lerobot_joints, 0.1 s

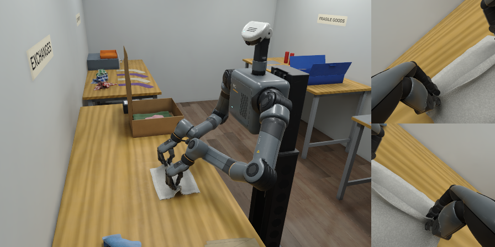R joints -1 29 -41 119 -7 -71 51, 467 -117 49, 1 2 -100, 100 1 1, 1, tips 17 30 123, 24 48 124, 6 47 124, -13 48 121. L joints 30 47 -74 119 3 -76 87, 462 72 47, 0 0 -100, -100 -2 0, 0, tips 16 -33 124, 24 -50 125, 6 -50 124, -13 -48 121. Torso joints 719. Base. Camera 690 1153 860, -23 -88 -41, -97 25 1
{"right_j1.pos": -1.3, "right_j2.pos": 28.8, "right_j3.pos": -41.5, "right_j4.pos": 118.6, "right_j5.pos": -7.1, "right_j6.pos": -71.1, "right_j7.pos": 50.7, "right_grip.pos": 1, "right_thumb_x.pos": 16.7, "right_thumb_y.pos": 30.2, "right_thumb_z.pos": 123.3, "right_index_x.pos": 23.6, "right_index_y.pos": 48.2, "right_index_z.pos": 124.1, "right_middle_x.pos": 5.6, "right_middle_y.pos": 46.8, "right_middle_z.pos": 124.0, "right_ring_x.pos": -12.6, "right_ring_y.pos": 47.8, "right_ring_z.pos": 121.2, "left_j1.pos": 29.8, "left_j2.pos": 47.2, "left_j3.pos": -73.8, "left_j4.pos": 119.1, "left_j5.pos": 3.3, "left_j6.pos": -75.5, "left_j7.pos": 87.0, "left_grip.pos": 0, "left_thumb_x.pos": 15.8, "left_thumb_y.pos": -33.0, "left_thumb_z.pos": 123.6, "left_index_x.pos": 23.7, "left_index_y.pos": -49.7, "left_index_z.pos": 124.7, "left_middle_x.pos": 5.6, "left_middle_y.pos": -49.9, "left_middle_z.pos": 124.0, "left_ring_x.pos": -12.6, "left_ring_y.pos": -48.0, "left_ring_z.pos": 121.1, "t1.pos": 718.6, "forward.pos": 0.0, "left.pos": 0.0, "turn_left.pos": 0.0}

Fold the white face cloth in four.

{"right_j1.pos": -0.6, "right_j2.pos": 29.2, "right_j3.pos": -40.3, "right_j4.pos": 121.3, "right_j5.pos": -5.7, "right_j6.pos": -74.0, "right_j7.pos": 49.4, "right_grip.pos": 0, "right_thumb_x.pos": 20.7, "right_thumb_y.pos": 64.7, "right_thumb_z.pos": 108.5, "right_index_x.pos": 21.5, "right_index_y.pos": 28.1, "right_index_z.pos": 113.7, "right_middle_x.pos": 5.6, "right_middle_y.pos": 37.1, "right_middle_z.pos": 118.2, "right_ring_x.pos": -13.1, "right_ring_y.pos": 47.7, "right_ring_z.pos": 121.2, "left_j1.pos": 30.8, "left_j2.pos": 47.7, "left_j3.pos": -72.3, "left_j4.pos": 121.6, "left_j5.pos": 5.2, "left_j6.pos": -77.7, "left_j7.pos": 85.7, "left_grip.pos": 0, "left_thumb_x.pos": 21.5, "left_thumb_y.pos": -69.8, "left_thumb_z.pos": 106.6, "left_index_x.pos": 21.7, "left_index_y.pos": -27.8, "left_index_z.pos": 113.7, "left_middle_x.pos": 5.6, "left_middle_y.pos": -40.4, "left_middle_z.pos": 118.8, "left_ring_x.pos": -13.1, "left_ring_y.pos": -48.4, "left_ring_z.pos": 121.1, "t1.pos": 718.8, "forward.pos": -0.1, "left.pos": 0.0, "turn_left.pos": 0.0}
